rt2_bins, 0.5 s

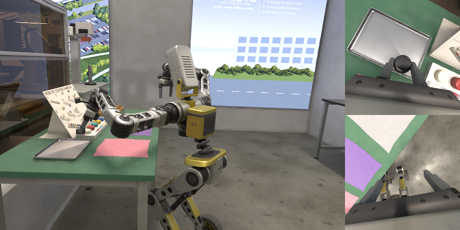R 352 -196 204, 0 0 -100, 0 -100 0, 110. L 352 509 92, 30 36 -88, 77 -64 0, 43. Base. Camera -725 1208 460, 57 -79 -22, -81 -59 5

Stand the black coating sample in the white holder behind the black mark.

0 128 128 128 128 128 128 0 184 61 133 123 134 87 177 128 128 128
